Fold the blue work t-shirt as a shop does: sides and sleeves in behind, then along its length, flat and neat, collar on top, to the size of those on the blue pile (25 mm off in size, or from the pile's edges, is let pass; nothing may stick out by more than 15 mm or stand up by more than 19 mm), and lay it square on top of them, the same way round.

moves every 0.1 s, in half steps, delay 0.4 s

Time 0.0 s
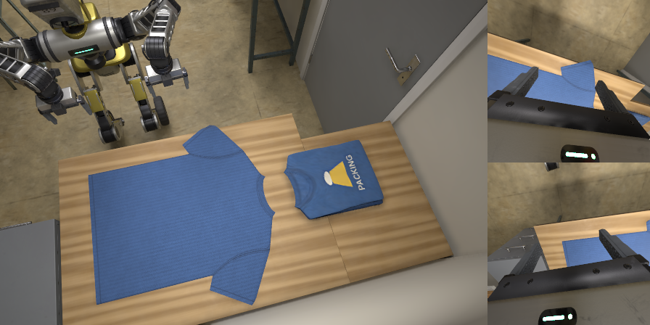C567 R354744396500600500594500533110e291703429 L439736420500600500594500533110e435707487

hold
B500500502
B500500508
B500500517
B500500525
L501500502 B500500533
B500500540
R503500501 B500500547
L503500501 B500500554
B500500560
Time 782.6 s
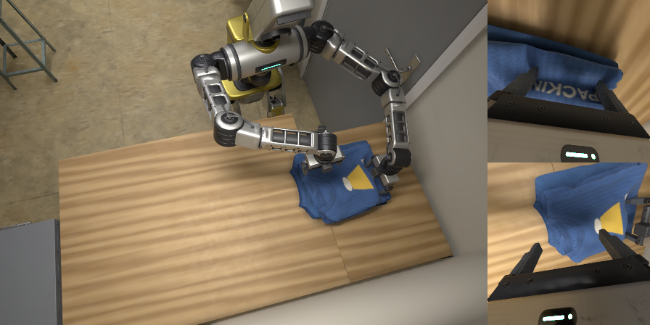C567 R575756355520598505595480523110e493700363 L637791356501600499525499403110e635730429

R492508532500500504500
R488510533500500504500
R487510536500500504500
R489508535500500504500e498484505
R491508534500500504500e500488504
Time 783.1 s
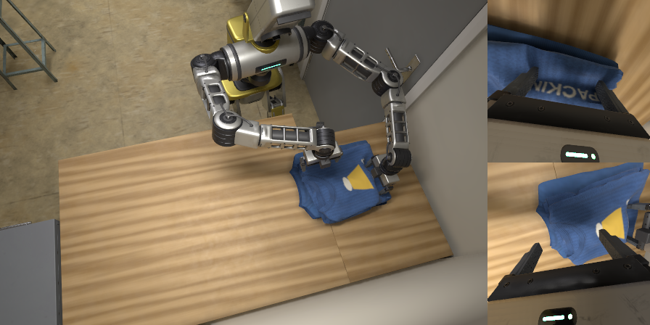C567 R574758360518598504596482523110e492699362 L637791356501600499525499403110e635730429

R491506530e499492503
R492506521499500503500
R496504511
hold
hold
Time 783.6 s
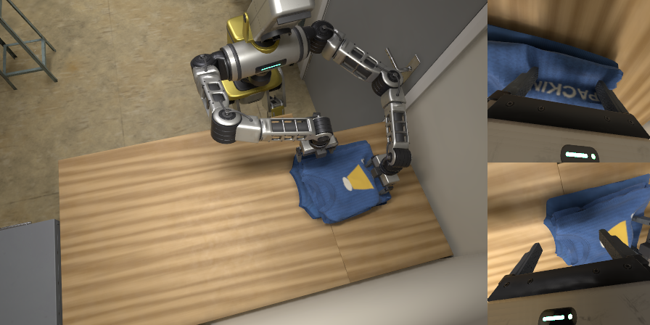C567 R571760369515599503596485523110e491697363 L637791356501600499525499403110e635730429

R509508496502498504496
R518516492501498506490
R524522490499498507500
R526524489498496505493
R527526488499496507500
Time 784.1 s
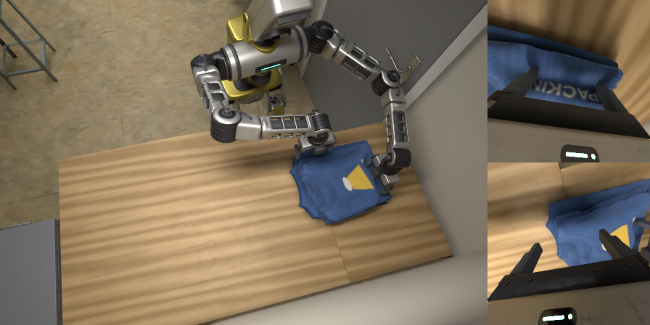C567 R571761371513599503596487524106e492696364 L637791356501600499525499403110e635730429

R529530487499498507494
R529532487497498508500
R527534488497496508495
R524534490498496505500
R520534491500498504500
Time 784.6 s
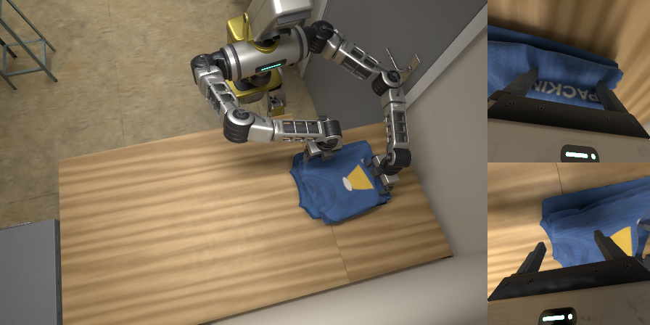C567 R578767368506600502596494526087e503701366 L637791356501600499525499403110e635730429

R516534493500500504500
R511534495499498503500
R505534498
R503532497
R502530499
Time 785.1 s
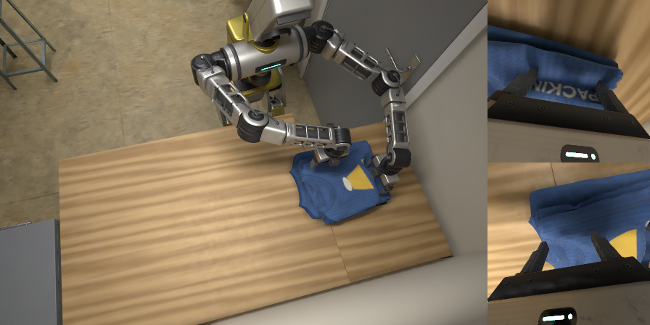C567 R584777366500600501596500529082e513709370 L637791356501600499525499403110e635730429

R500528500
R500526500
R500524500
R500520500
R501516497500500500497
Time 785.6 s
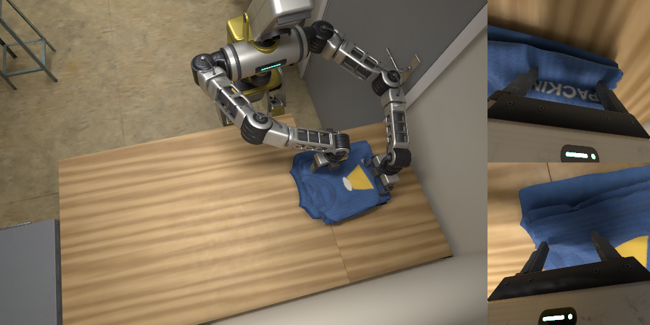C567 R584784366500600501596500529082e514713371 L637791356501600499525499403110e636730429

R501510497
R500506500
R500502500
hold
hold
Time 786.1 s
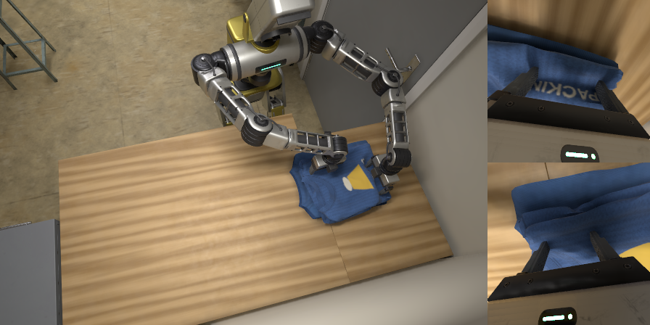C567 R584790366500600501596500529079e515716370 L637791356501600499525499403110e636730429

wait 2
R499506498
hold
R500506500
hold
R497506503500502500500
R494506507
R492506508501502502500
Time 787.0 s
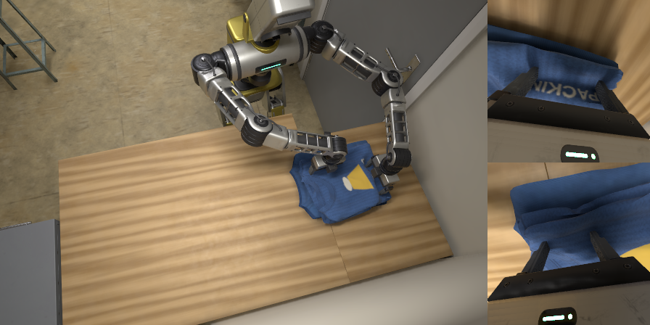C567 R584790366500600501596500529079e515716370 L637791356501600499525499403110e636730429

R492506508501502502500
R491506510501504502500
R491508510
R491508510501502502500
R491506510
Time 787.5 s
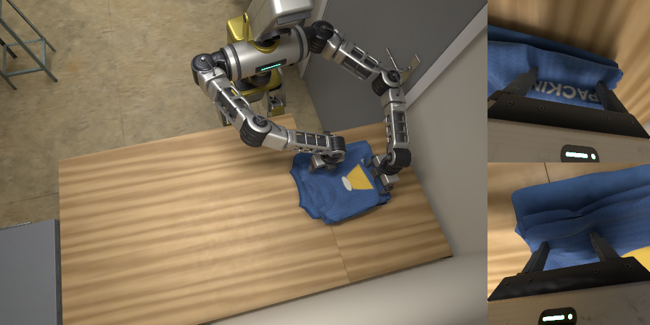C567 R583791367500600500596499528079e514716370 L637791356501600499525499403110e636730429

R491508510501502502500
R491508510
R491508510501502502500
R491508510
R490508511
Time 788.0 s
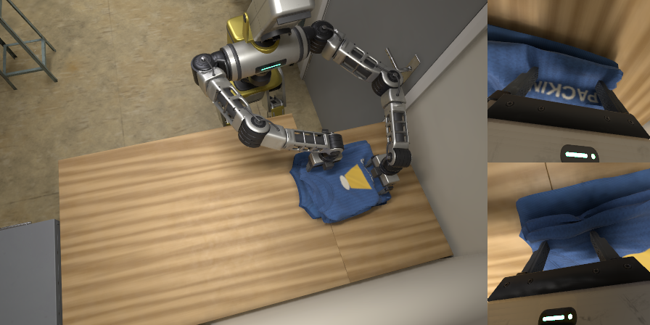C567 R582791369501600500597499525079e512715369 L637791356501600499525499403110e636730429

R490508513503502503500
R490508513
R491510510501502502500
hold
hold
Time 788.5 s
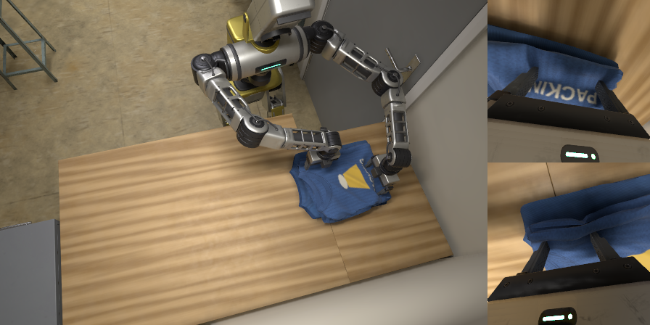C567 R580791371501600500597499524079e511714368 L637791356501600499525499403110e636730429

hold
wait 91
R498498501
R497494503
R497492503
R498486501
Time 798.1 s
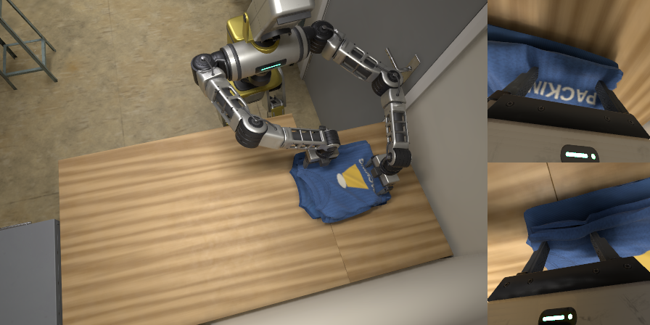C567 R579791372501600500598499522079e510713368 L636791356500600499525499403110e636730429

R502480499
R502480499
R501480497
R499480498
R502480499
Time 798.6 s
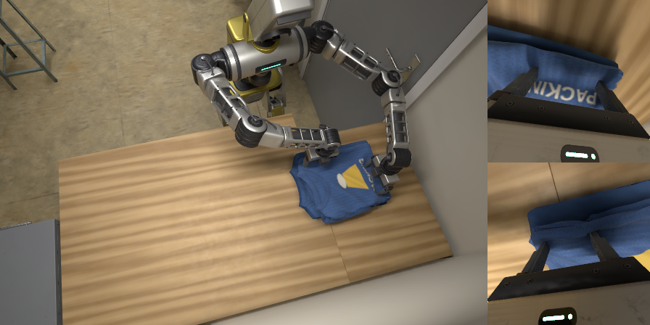C567 R579788373500600500597500522079e510711368 L637791356501600499525499403110e636730429

R502482499
R501488497
R499492498
hold
R500500500500502500500
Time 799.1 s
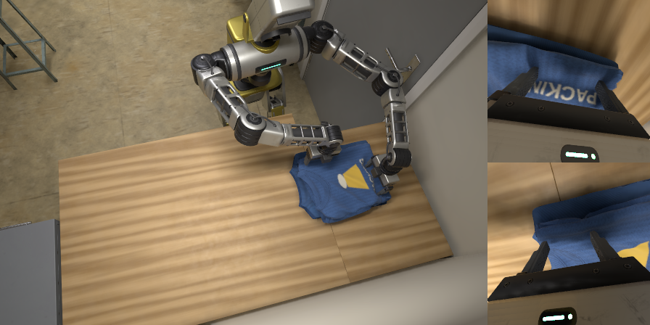C567 R579783373500600500597500522079e509709368 L637791356501600499525499403110e636730429

R500500500500506500500
R500500500500508500500
R500500500500508500500
R498502501500510500497
R496500502500514500500
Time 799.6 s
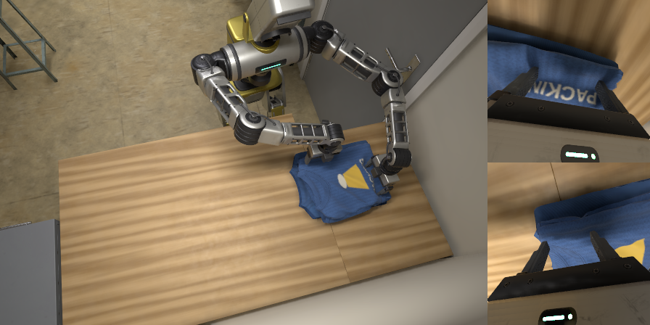C567 R579780373500600500598500521079e509708368 L637791356501600499525499403110e636730429

R496500502498516501500
R496500502498518501500
R496502502500522500495
R495500502499524498500
R495500502497526499497
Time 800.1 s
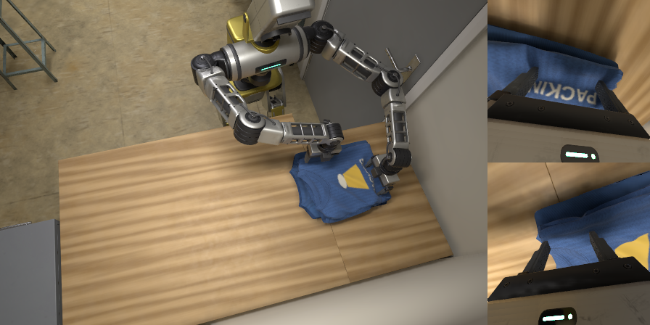C567 R578780373500600500599500512076e509707368 L637791356501600499525499403110e636730429

R495500502497528499500
R495500502497528499497
R493500503498530501500
R493500505500532500496
R492502506499534498500
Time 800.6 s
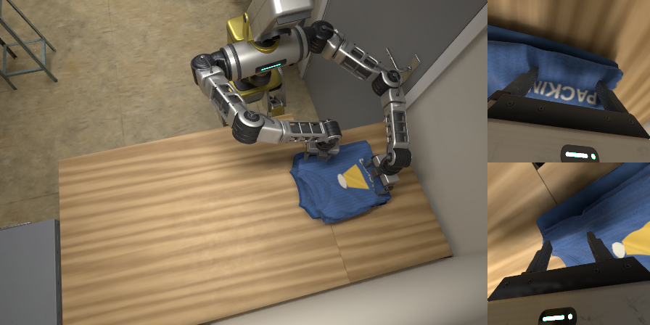C567 R577780374500600498600499491068e508705368 L637791356501600499525499403110e636730429

R491502504497536499496e497482503
R493500503497536499500
R493500505499536498497
R493500505498536496500
R492500506497536497496
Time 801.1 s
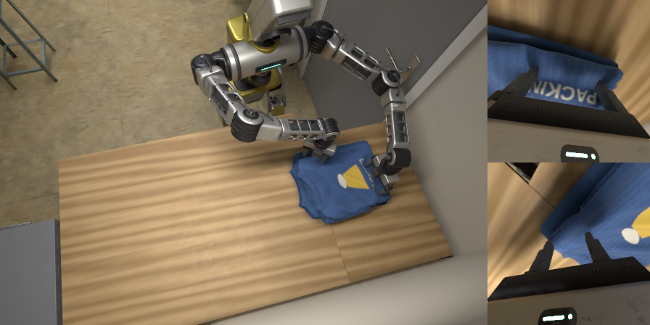C567 R575780375500600496593498462061e507703368 L637791356501600499525499403110e636730429

R492500506497534499500
R493500503499534498497
R493500503498534496500
R493502505498534496496
R493502505498532496500
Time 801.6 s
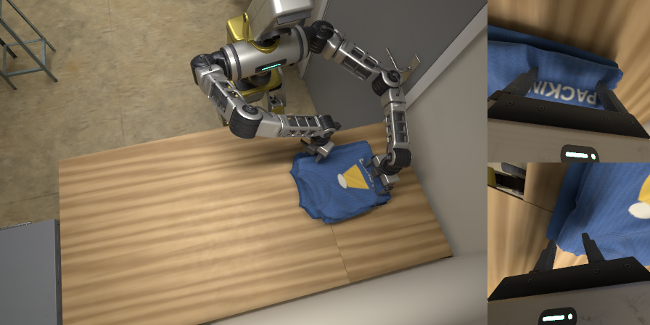C567 R572780377501600493572495431050e506698369 L637791356501600499525499403110e635730429

R493500503499530498500
R495500502499528498500
R495502502499528498495
R495502504498526496500e501484508
R495500504498522496500
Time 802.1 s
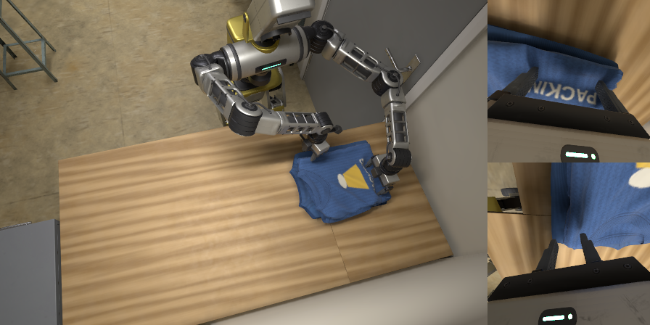C567 R570780378502600492549492413043e505696369 L637791356501600499525499403110e635730429

R496500502500512500500
hold
R501500497500500500500
hold
hold
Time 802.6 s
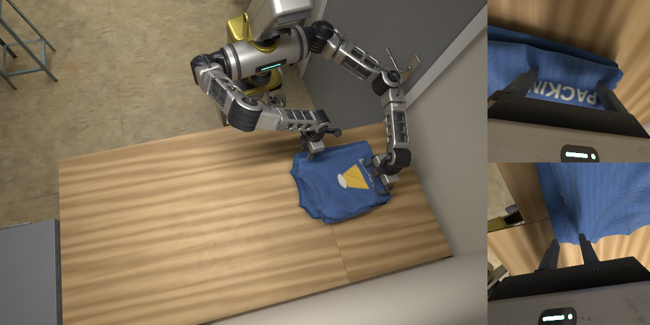C567 R569780379502599490525490404038e505692371 L637791356501600499525499403110e636730429

hold
R502506499
R502512499
R503516497
R503518497
R501520497499500498500
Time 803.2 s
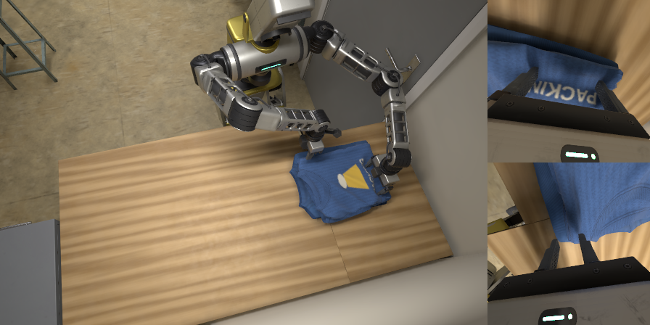C567 R569780379502599490524490403038e505692371 L637791356501600499525499403110e636730429

R501520497
R503522497
R504522498
R504520498498500501500
R503518497497500499500
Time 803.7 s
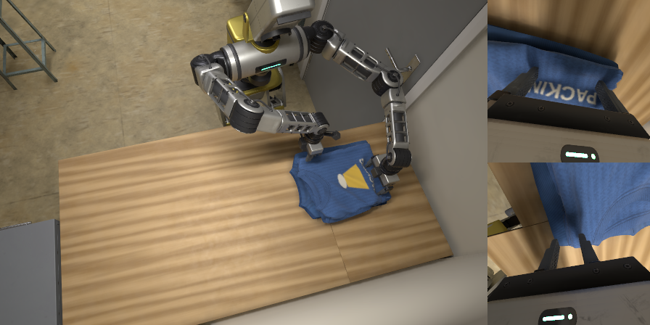C567 R569785379502599489524489403038e506695370 L637791356501600499525499403110e636730429

R503516497
R501512497
hold
hold
hold
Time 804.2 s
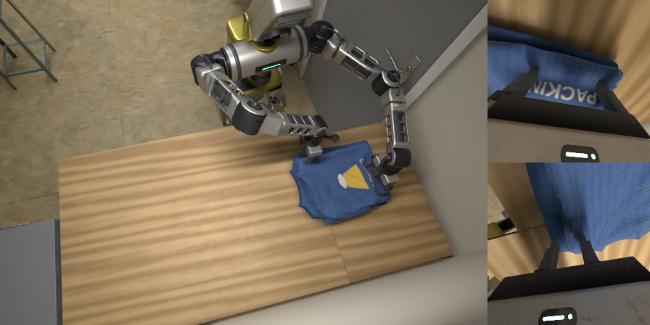C567 R570790378503599488524488404038e508697370 L637791356501600499525499403110e636730429

R499504498
R499506498
R500506500
R500506500
hold
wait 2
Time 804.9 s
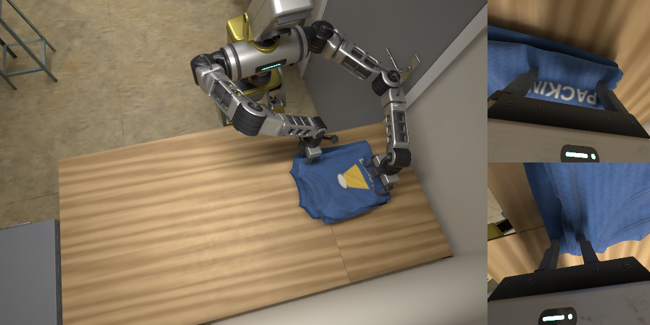C567 R570791378503599488524488404038e509699370 L637791356501600499525499403110e636730429

R501502497501500502497
R502502495500500500500
hold
R500504496498500501494
R502502495498500501500
R500502496497500499500
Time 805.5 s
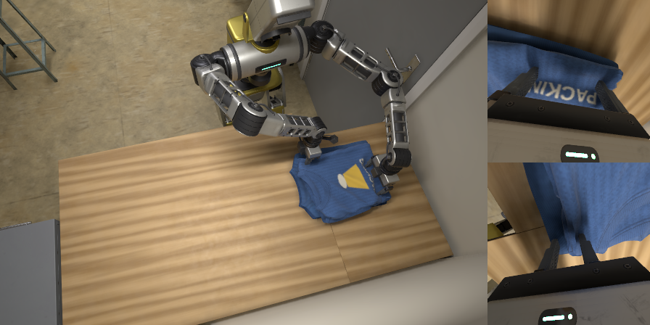C567 R570791378503599488524488404035e509699370 L637791356501600499525499403110e636730429

hold
R500504496497500499495
R502502495
R503502497498500501497
R502502495496500500500
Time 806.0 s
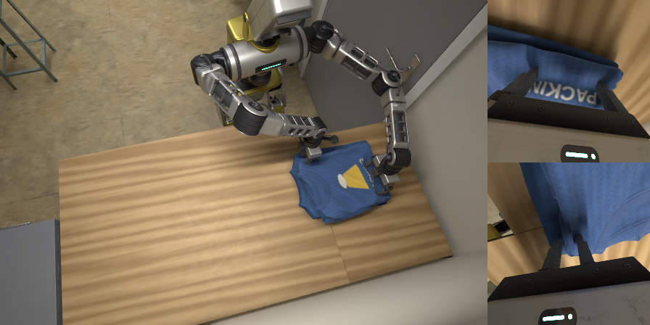C567 R570791377503599486524486404029e509698370 L637791356501600499525499403110e636730429

R500504496496500500497
R502504495496500500500
R502502495496500500497
R502502495495500498500
R500504496495500498497
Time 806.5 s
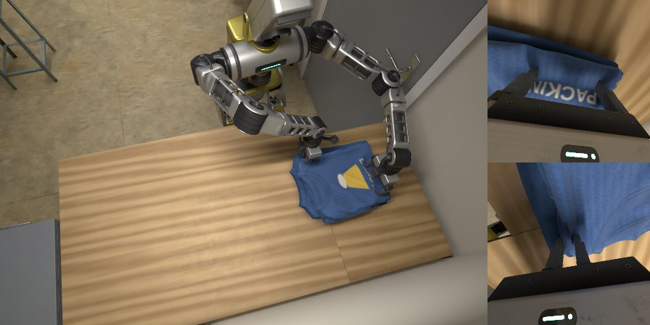C567 R570791376504598483523483404021e509698371 L637791356501600499525499403110e636730429

R500502496493500499500
R500502496493500499497e503502501
R502504495491500500500e502506499
R502504495490500498497
Re502504499
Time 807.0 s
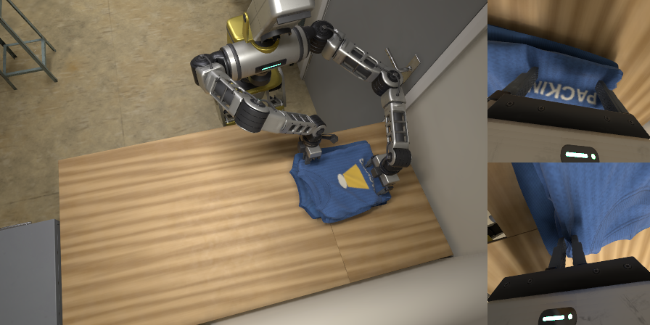C567 R570791376506597478523477405013e511696372 L637791356501600499525499403110e635730429

R499502498498500501504
R499504498500500500500 L496510500
R502504499500500500495
R502502499500500500495
hold
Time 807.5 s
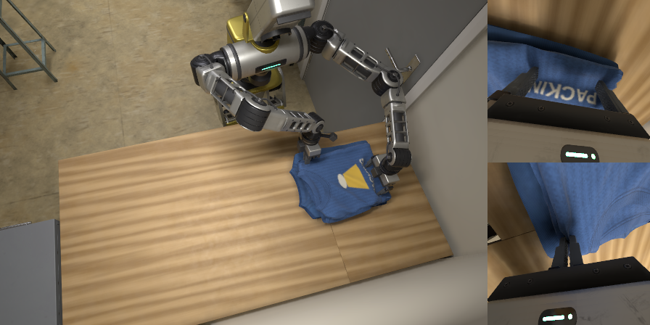C567 R570791375507596471522471407006e511697372 L637791356501600499525499403110e635730429

hold
hold
R501504497500500500490
hold
hold
R500502500
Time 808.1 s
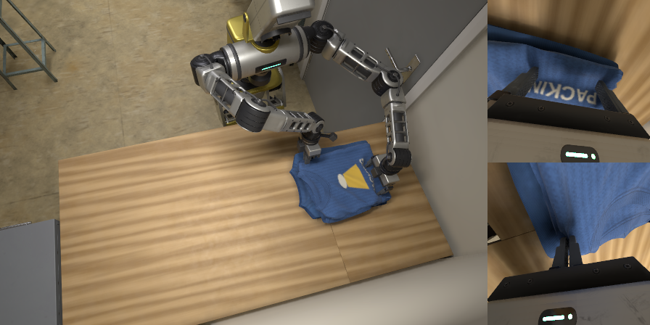C567 R571791375507595471522470407004e511697372 L637791356501600499525499403110e635730429

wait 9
R500500500
R498498501
R497496503
R497492503
R497490503
R497492503
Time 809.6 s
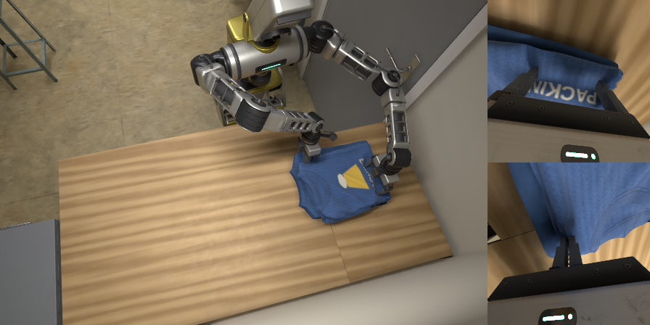C567 R570791375507595471522470407004e511697372 L637791356501600499525499403110e635730429

R497492503
R497494503
R498498501
hold
hold
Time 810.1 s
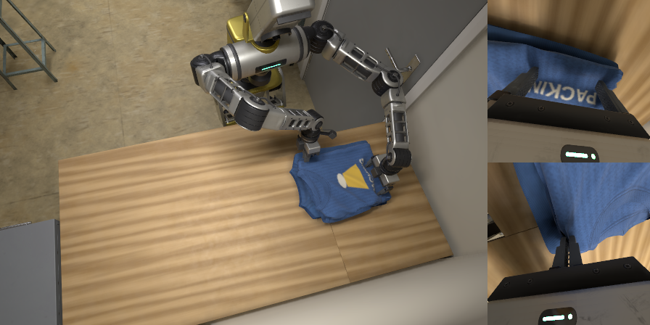C567 R569789376507595471522470407004e510695372 L637791356501600499525499403110e635730429

hold
R498500501
R497502503
R497502503502502499500
R496502506
R494502507502504499500
R494502507
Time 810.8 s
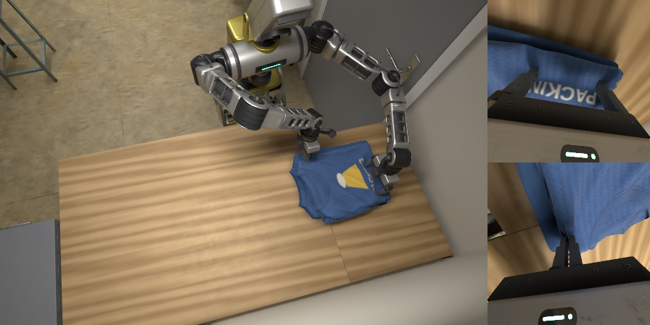C567 R569788377507595471522470407004e509694372 L637791356501600499525499403110e635730429

R494502507501502497500
R492502508501504497500
R492502506
R492502508500504500500
R494502507501504497500
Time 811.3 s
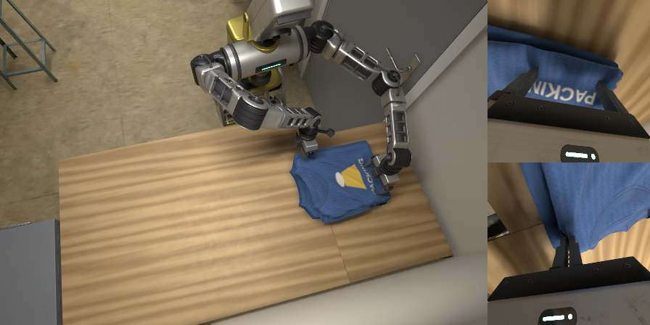C567 R567788379508596472520471406004e509694372 L637791356500600499525499403110e635730429

R494502507
R493502505502502499500
R494502507500504500500
R496502506
R495502504502502499500
